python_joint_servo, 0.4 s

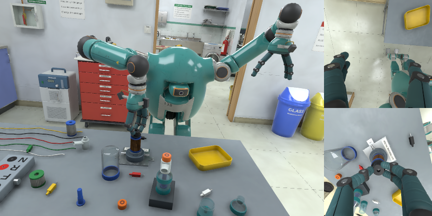R joints 125 66 -89 93 106 -85 -100, 551 -194 129, 0 0 -100, -88 47 0, 15, tips 0 -17 144, 12 14 145, -12 17 146. L joints 34 134 15 100 -44 101 -62, 376 356 337, 0 0 -100, 0 -100 0, 126, tips 0 75 145, 12 -74 147, -12 -74 147. Torso joints 385. Base. Camera 1200 -143 500, -92 6 -39, 2 100 8
right.servo_j([2.175, 1.159, -1.558, 1.621, 1.848, -1.489, -1.743])
right.gripper.move(0.015)
right.move_thumb(0.000, -0.017, 0.144)
right.move_index(0.012, 0.014, 0.145)
right.move_middle(-0.012, 0.017, 0.146)
left.servo_j([0.597, 2.337, 0.269, 1.740, -0.763, 1.763, -1.089])
left.gripper.move(0.126)
left.move_thumb(0.000, 0.075, 0.145)
left.move_index(0.012, -0.074, 0.147)
left.move_middle(-0.012, -0.074, 0.147)
torso.move(0.385)
base.move(0.000, 0.000, 0.000)

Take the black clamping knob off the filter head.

right.servo_j([2.139, 1.158, -1.491, 1.618, 1.825, -1.524, -2.668])
right.gripper.move(0.000)
right.move_thumb(0.000, 0.021, 0.119)
right.move_index(0.012, -0.014, 0.131)
right.move_middle(-0.012, -0.015, 0.129)
left.servo_j([0.598, 2.337, 0.270, 1.738, -0.762, 1.764, -1.090])
